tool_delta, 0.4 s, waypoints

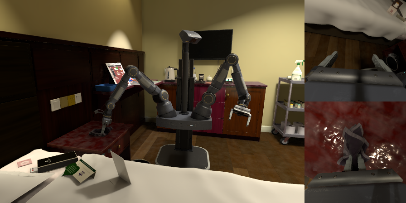R -400 543 1413, -30 95 -8, -27 0 96, 14. L 614 427 1286, -44 63 -63, -89 -26 37, 110. Base. Camera 559, 0 21 98, 100 1 0

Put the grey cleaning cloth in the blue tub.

R515619500500500500493 L500500500500500500500 B500500500
